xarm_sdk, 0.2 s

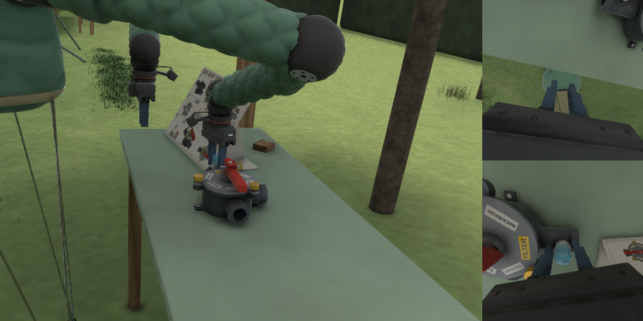R 567 -208 82, 0 0 -100, 2 100 0, 37. L 410 -50 183, 0 -1 -100, -33 -94 1, 21. Base. Camera -204 -1248 596, 60 72 -36, 79 -61 9
right.set_servo_cartesian([566.5, -207.7, 81.8, -179.9, -0.1, 178.7])
right.set_gripper_position(289)
left.set_servo_cartesian([409.6, -50.0, 183.3, 179.7, -0.2, -19.2])
left.set_gripper_position(166)
base.move(0.0, 0.0, 0.0)

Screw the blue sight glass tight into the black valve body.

right.set_servo_cartesian([566.5, -207.0, 82.3, -179.5, 0.0, 207.2])
left.set_servo_cartesian([409.9, -49.7, 183.4, 179.6, -0.2, -19.2])
